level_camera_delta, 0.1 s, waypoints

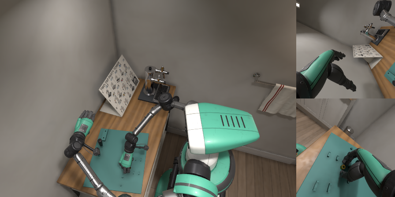R -102 1281 498, -1 100 0, -31 0 -95, 26, tips 15 26 125, 24 67 126, 6 67 125, -10 40 66, -22 39 59. L -308 923 594, -25 76 60, -39 49 -78, 96, tips 15 12 123, 21 -106 124, 4 -106 125, -13 -107 122, -28 -104 102. Base. Camera 2084, 1 76 65, 100 -2 0

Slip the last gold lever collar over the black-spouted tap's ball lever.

R500501500500500500489t500506500i500494500m500495500r500500500l501500499 L500501499500500500500 B500500500
